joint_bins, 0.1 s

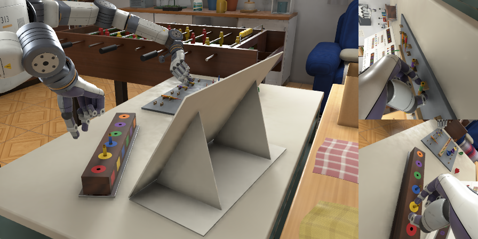R joints 77 87 -75 120 117 -65 -48, 398 -302 134, 0 0 -100, 25 97 0, 10, tips 15 29 124, 15 64 125, 6 43 74, -10 40 66, -22 39 60. L joints 81 60 -106 55 -19 68 18, 618 419 23, 64 -29 -71, 42 91 0, 10, tips 15 -29 124, 15 -65 126, 7 -43 74, -10 -40 66, -21 -39 59. Torso joints 582. Base. Camera 651 -969 448, -5 92 -40, 100 5 0

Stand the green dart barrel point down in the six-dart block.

128 128 128 128 128 128 128 25 128 128 128 128 128 128 128 128 128 128 128 128 128 128 128 128 128 128 128 128 128 128 5 128 128 128 128 128 128 128 128 128 128 128 128 128 128 128 128 128 128 128
